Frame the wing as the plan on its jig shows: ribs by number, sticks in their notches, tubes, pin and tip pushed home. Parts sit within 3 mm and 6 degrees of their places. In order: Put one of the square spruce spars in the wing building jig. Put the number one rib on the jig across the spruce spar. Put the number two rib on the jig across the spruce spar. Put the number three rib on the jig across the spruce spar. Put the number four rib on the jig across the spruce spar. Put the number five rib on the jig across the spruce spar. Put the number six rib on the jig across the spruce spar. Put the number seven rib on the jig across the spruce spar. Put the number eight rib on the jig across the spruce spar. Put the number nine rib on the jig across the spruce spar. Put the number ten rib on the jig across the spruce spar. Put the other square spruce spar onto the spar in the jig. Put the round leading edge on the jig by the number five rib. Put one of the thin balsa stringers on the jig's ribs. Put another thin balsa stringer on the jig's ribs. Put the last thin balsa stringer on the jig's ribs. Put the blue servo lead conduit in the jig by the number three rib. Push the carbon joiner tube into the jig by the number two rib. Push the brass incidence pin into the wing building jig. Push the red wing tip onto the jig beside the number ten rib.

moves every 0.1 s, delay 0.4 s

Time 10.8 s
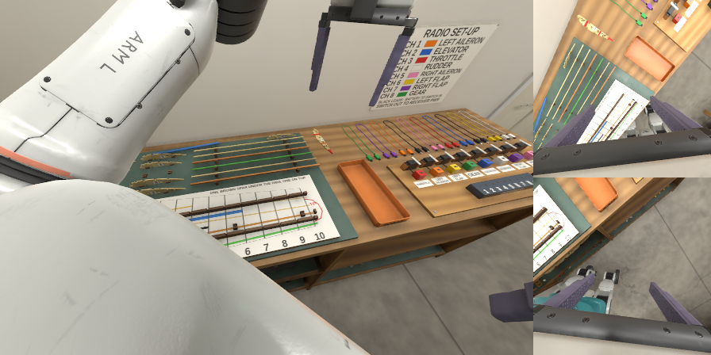C549 R577562242500600500583500444128e618508180 L540549349494599488581498441128e489500311 E534549

L471535496494512498500e461524522
L470534499497517496500e459526519
L471531502500519495500e461529516
L473526504503519494500e461527512
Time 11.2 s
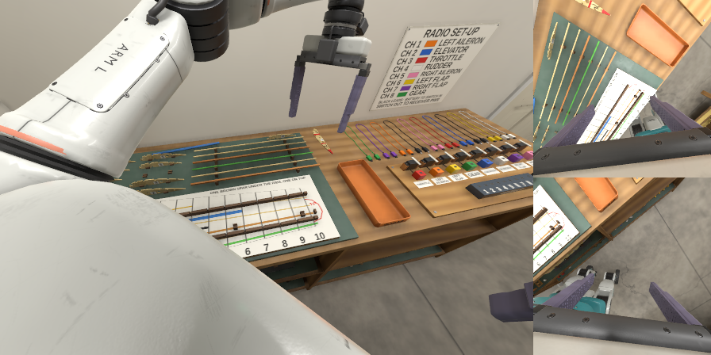C549 R577562242500600500583500444128e618508180 L528566348489596474576491435128e476508323 E534549

L474522505505518493500e460524508
L476517507506517493500e461522504
L478511509507515493500e466520502
L481507509508512494500e467517499
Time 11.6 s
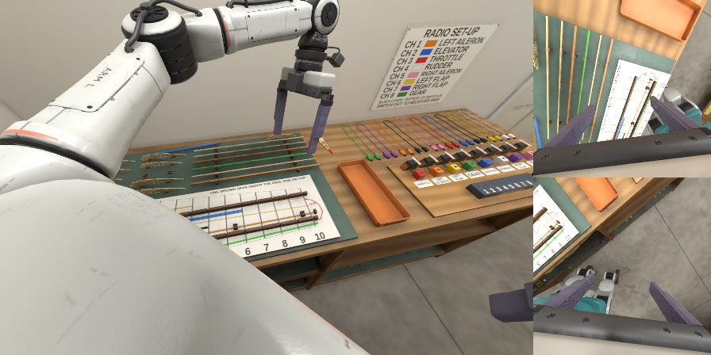C549 R577562242500600500583500444128e618508180 L516580348488596475556486418128e458519331 E534549

L484504508508510495500e473514498
L486502508507508496500e477510497
L489501507506506497500e482507497
L493500504505504499500e489505498
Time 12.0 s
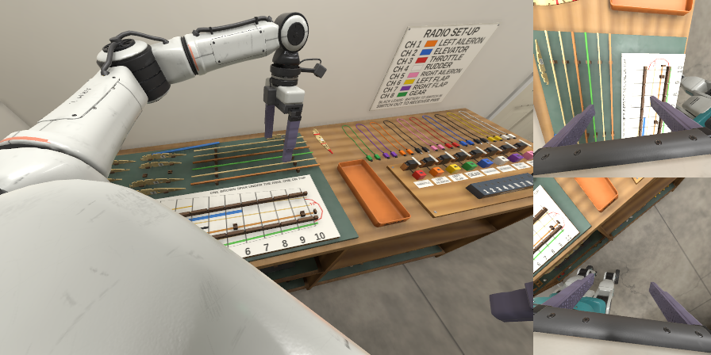C549 R577562242500600500583500444128e618508180 L505587352495599488533490406128e441529334 E534549

L497499502
L499500501500501500500
hold
hold
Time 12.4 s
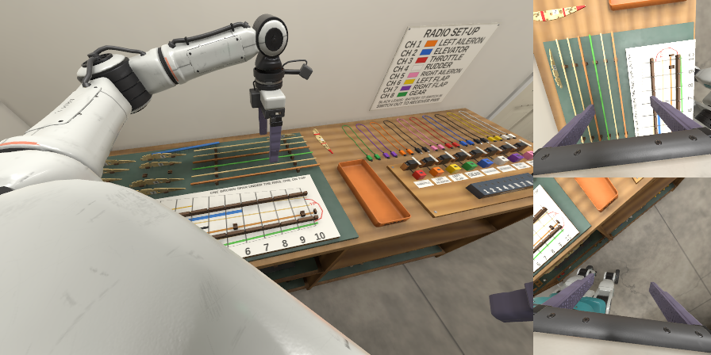C549 R577562242500600500583500444128e618508180 L500588355500600499521499402128e430534333 E534549

L500510500500500500460
L500521500500500500460
L500531500500500500460
L500536500
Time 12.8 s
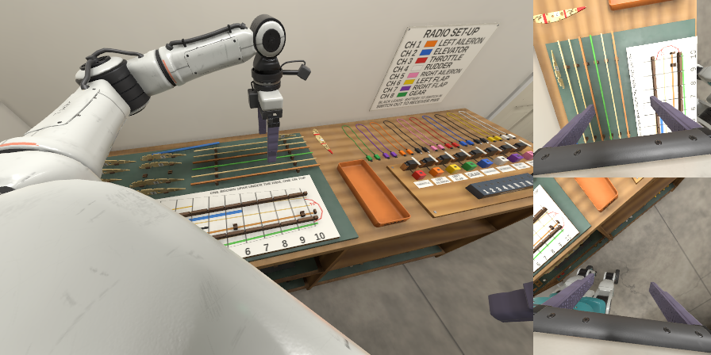C549 R577562242500600500583500444128e618508180 L499588355500600500520500402128e429535332 E534549

L500535500500500500460
L500529500500500500460
L500522500501500500460
L500515500501500499469
